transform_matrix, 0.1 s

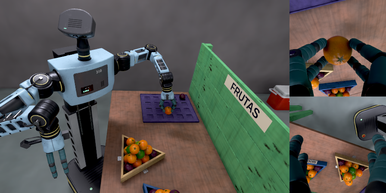R 402 -316 324, 0 0 -100, -96 29 0, 112, tips 19 -66 131, 19 66 131, -19 66 131, -19 -66 131. L 371 389 179, 25 1 -97, 75 64 20, 35, tips 19 26 130, 19 -25 131, -19 -25 131, -19 25 131. Base. Camera 891 -398 928, -56 59 -58, 68 73 8
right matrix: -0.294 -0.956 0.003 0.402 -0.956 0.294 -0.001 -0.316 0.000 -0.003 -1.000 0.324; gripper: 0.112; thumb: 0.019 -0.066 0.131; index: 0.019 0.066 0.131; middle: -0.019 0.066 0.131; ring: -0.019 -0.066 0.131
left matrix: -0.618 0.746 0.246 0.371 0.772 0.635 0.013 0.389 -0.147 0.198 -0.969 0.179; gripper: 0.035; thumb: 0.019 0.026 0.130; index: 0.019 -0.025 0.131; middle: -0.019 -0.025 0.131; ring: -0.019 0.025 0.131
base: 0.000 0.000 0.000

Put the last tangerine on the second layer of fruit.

left matrix: -0.577 0.765 0.287 0.384 0.799 0.602 0.001 0.324 -0.172 0.230 -0.958 0.188; gripper: 0.020; thumb: 0.019 0.021 0.129; index: 0.019 -0.017 0.128; middle: -0.019 -0.016 0.129; ring: -0.019 0.016 0.129
